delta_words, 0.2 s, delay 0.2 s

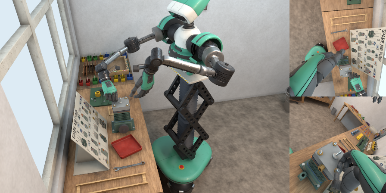R -227 867 1243, 0 100 -1, 50 -1 -86, 5, tips 18 32 107, 19 60 108, 6 43 74, -10 40 66, -21 39 60. L -77 606 1010, -64 41 65, -24 -91 34, 10, tips 69 -88 87, 29 -109 120, 5 -116 127, -18 -110 121, -41 -93 104. Base. Camera 1057, -2 56 83, 100 4 0

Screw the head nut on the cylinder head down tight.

R left 1 away 1 cw 26 close 5t502517490i503483489m500500497r500500497l501500497 L right 0 close 1t499501500i500500500m500500500r500500500l500500500 B500500500
